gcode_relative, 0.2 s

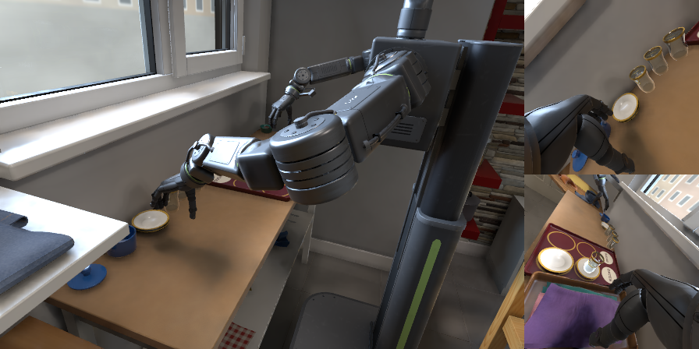R 436 -332 152, 0 0 -100, 57 82 0, 70, tips 13 -2 105, 20 80 106, 6 81 105, -8 34 55, -18 33 50. L 500 318 102, 9 1 -100, -99 9 -9, 72, tips 13 3 105, 18 -81 105, 4 -82 105, -10 -84 102, -24 -83 88. Base. Camera 107 874 514, 28 -86 -43, -94 -34 5

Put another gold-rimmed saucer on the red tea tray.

T1 G91 G1 X0.0 Y0.0 Z0.0 A0.0 B0.0 C0.0 S69.6
T2 G91 G1 X11.5 Y-10.6 Z-8.8 A-0.1 B-2.8 C5.2 S63.3
T2 M100 (thumb) 0.2 -2.1 0.7
T2 M100 (index) -0.1 3.6 0.3
T2 M100 (middle) 0.0 4.9 0.0
T2 M100 (ring) 0.0 3.9 0.1
T2 M100 (little) 0.8 2.1 0.9
